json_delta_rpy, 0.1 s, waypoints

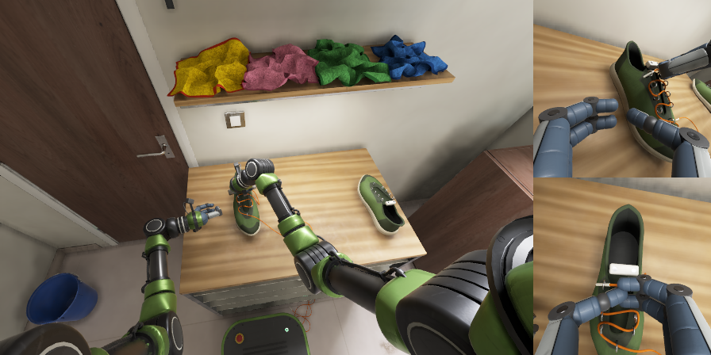R 640 12 996, 38 0 -92, 22 -97 9, 0, tips 0 -2 127, 12 3 129, -12 2 129. L 581 128 980, 65 -58 -49, -41 -81 41, 10, tips 0 14 130, 12 -13 130, -12 -13 131. Base. Camera 107 -10 1787, 59 -9 -80, -15 -99 0

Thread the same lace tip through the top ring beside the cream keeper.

{"right": {"position": {"x": -0.6, "y": 7.0, "z": 0.4}, "rotation": {"roll": -5.8, "pitch": 0.9, "yaw": -1.2}, "thumb": {"thumb_x": 0.0, "thumb_y": 8.3, "thumb_z": -6.0}, "index": {"index_x": 0.0, "index_y": -7.0, "index_z": -4.4}, "middle": {"middle_x": 0.0, "middle_y": -7.9, "middle_z": -5.0}}, "left": {"position": {"x": 0.4, "y": -0.3, "z": -0.2}, "rotation": {"roll": 0.7, "pitch": 0.3, "yaw": 0.2}, "thumb": {"thumb_x": 0.0, "thumb_y": 0.1, "thumb_z": -0.1}, "index": {"index_x": 0.0, "index_y": 0.4, "index_z": 0.0}, "middle": {"middle_x": 0.0, "middle_y": -0.1, "middle_z": -0.1}}, "base": {"forward": -0.4, "left": 0.2, "turn_left": 0.0}}
